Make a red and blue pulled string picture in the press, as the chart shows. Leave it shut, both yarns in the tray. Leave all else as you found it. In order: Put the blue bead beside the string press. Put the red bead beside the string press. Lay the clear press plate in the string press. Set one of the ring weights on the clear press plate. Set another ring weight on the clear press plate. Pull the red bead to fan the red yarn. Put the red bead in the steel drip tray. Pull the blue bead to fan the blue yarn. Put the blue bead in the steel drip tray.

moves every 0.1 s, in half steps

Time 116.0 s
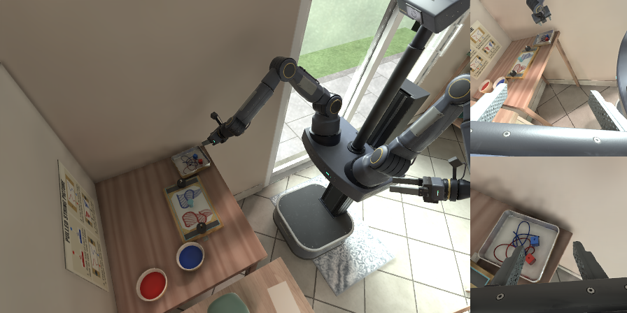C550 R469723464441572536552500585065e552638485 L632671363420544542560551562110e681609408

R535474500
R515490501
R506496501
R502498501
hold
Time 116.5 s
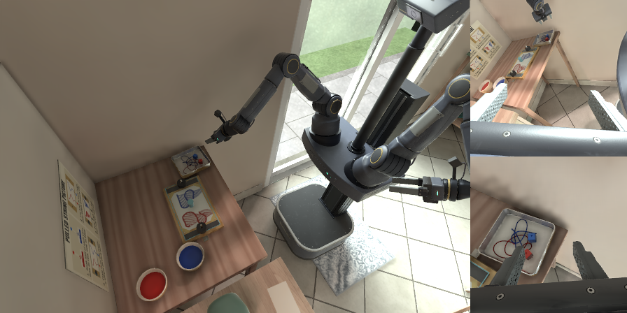C550 R472721464441573536552500585065e555634486 L632671363420544542560551562110e681609408

hold
hold
hold
hold
hold
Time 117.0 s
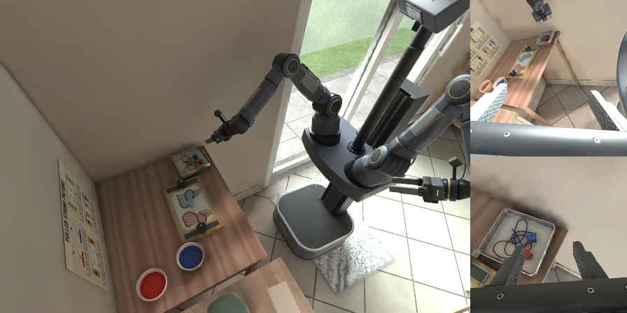C550 R472721464441573536552500585065e555634486 L632671363420544542560551562110e681609408

hold
hold
hold
hold
hold
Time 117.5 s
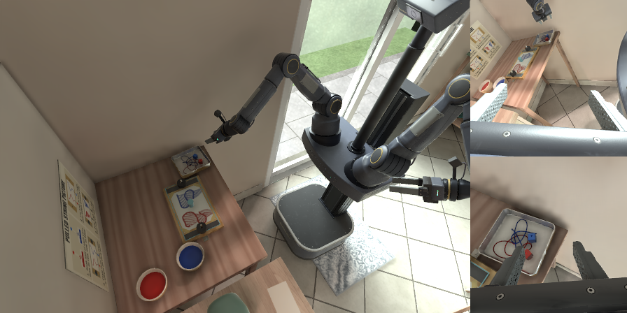C550 R472721464441573536552500585065e555634486 L632671363420544542560551562110e681609408

hold
